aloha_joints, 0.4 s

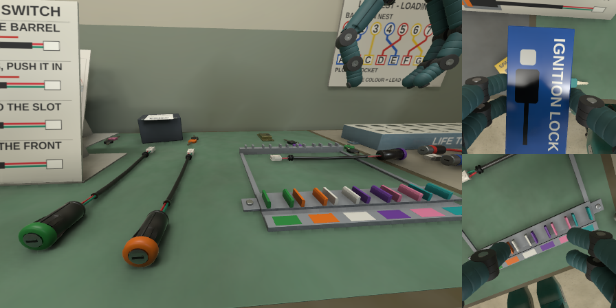R joints 108 83 -57 123 -71 99 -1, 415 -229 966, -1 0 -100, -38 -93 0, 51, tips 0 -35 145, 12 33 146, -12 33 147. L joints 130 134 -73 139 -66 93 -54, 311 389 1014, 26 -1 -97, 1 -100 1, 48, tips 0 32 145, 12 -33 146, -12 -33 146. Torso joints 379. Base. Head -4 20. Camera 188 -6 943, 94 -6 -34, -7 -100 0
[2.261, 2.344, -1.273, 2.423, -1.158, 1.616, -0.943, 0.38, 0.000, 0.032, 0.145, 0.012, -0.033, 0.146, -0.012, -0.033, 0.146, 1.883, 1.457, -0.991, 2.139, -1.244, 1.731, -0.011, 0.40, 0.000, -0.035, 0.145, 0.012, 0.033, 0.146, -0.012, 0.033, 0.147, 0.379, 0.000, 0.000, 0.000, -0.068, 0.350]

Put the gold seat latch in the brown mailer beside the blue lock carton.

[2.262, 2.340, -1.270, 2.424, -1.156, 1.619, -0.937, 0.26, 0.000, 0.002, 0.135, 0.012, -0.008, 0.139, -0.012, -0.008, 0.139, 1.881, 1.461, -0.991, 2.140, -1.245, 1.728, -0.014, 0.40, 0.000, -0.034, 0.145, 0.012, 0.033, 0.147, -0.012, 0.032, 0.146, 0.379, -0.002, 0.016, 0.218, -0.068, 0.350]
